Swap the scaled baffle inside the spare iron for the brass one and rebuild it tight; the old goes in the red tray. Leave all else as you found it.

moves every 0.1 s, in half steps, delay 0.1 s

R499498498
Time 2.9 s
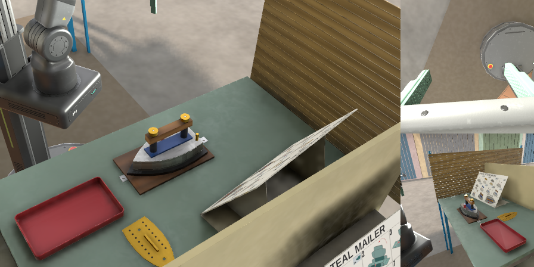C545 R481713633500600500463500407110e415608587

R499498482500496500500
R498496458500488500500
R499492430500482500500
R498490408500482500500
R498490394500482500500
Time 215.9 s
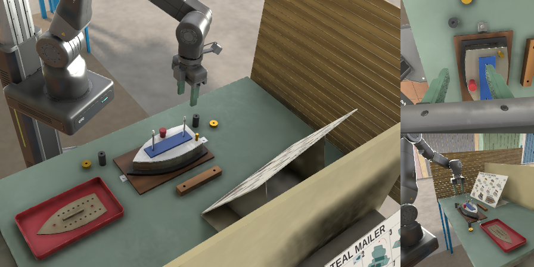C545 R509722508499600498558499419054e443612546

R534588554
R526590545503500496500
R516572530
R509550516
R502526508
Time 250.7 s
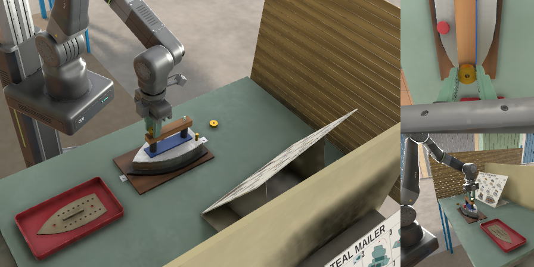C545 R484725473500600500546500411025e436612531

R498500501500608500500
R498500501500610500500
R498500501500610500500
R498500501500608500500
R498500501500608500500
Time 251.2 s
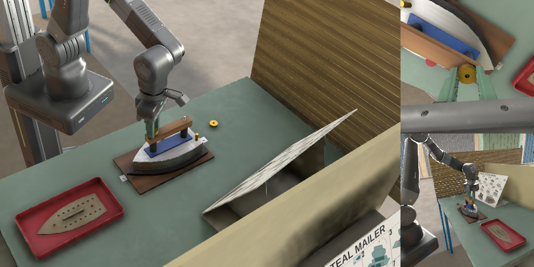C545 R484725473500600500449500414025e436612532

R498500501500610500500
R498500501500610500500
R498500501500610500500
R498500501500608500500
R498500501500608500500
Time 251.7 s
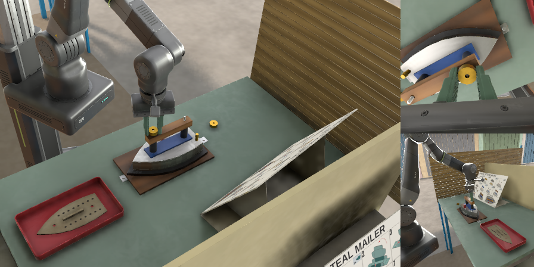C545 R484725473500600500400500499025e436612532

R498500501500610500500
R498500501500610500500
R498500501500608500500
R498500501500608500500
R498500501500610500500
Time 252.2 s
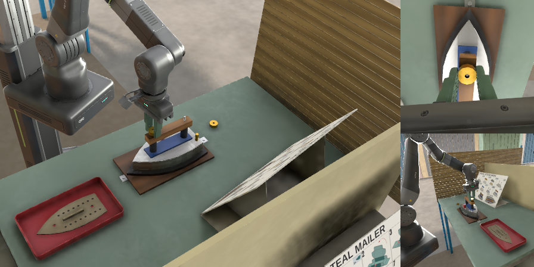C545 R484725473500600500446500584025e437612531

R498500501500610500500
R498500501500608500500
R498500501500602500500
R498500501500564500500
R498500501500524500500
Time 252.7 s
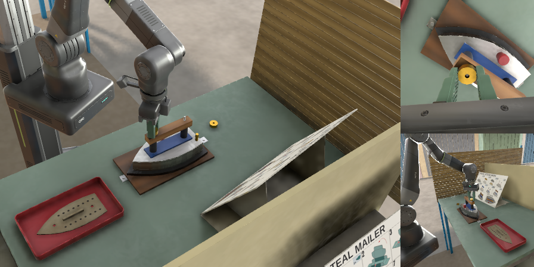C545 R484725473500600500538500592025e437612531

hold
hold
R498502501500500500512
hold
hold
hold
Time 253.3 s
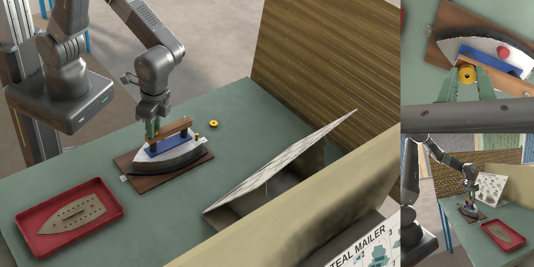C545 R484725473500600500543500590037e437612531

R498498501500492500500
R499496503500452500500
R499498503499412498500
R498498501499394498500
R498498501500390500500
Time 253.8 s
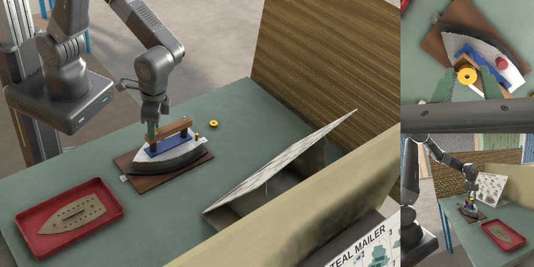C545 R484725473500600500490500599037e437612531

R498498501500388500500
R499498503500388500500
R499498503500388500500
R498498501500388500500
R498498501500390500500
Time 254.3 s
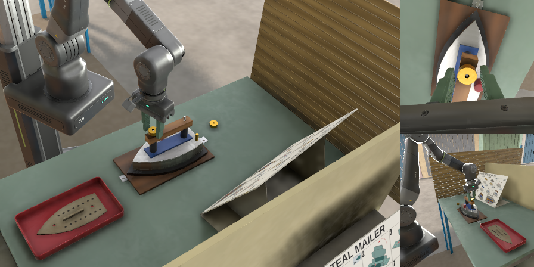C545 R484725473500600500409500541037e437612531

R498498501500390500500
R499498503500388500500
R499500503500388500500
R498500501500390500500
R498498501500390500500
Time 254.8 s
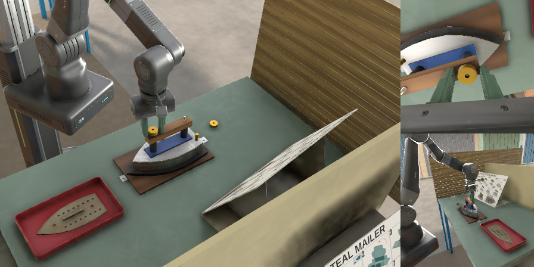C545 R484725473500600500418500443037e437612531

R498498501500390500500
R499498503500388500500
R501498502500388500500
R500498500499390498500
R498498501499390498500
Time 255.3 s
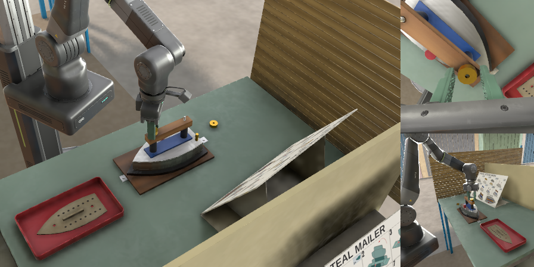C545 R484725473500600500508500400037e437612531

R496498502498388501500
R499498503498388501500
R499498503500390500500
R498498501500390500500
R498498501500388500500
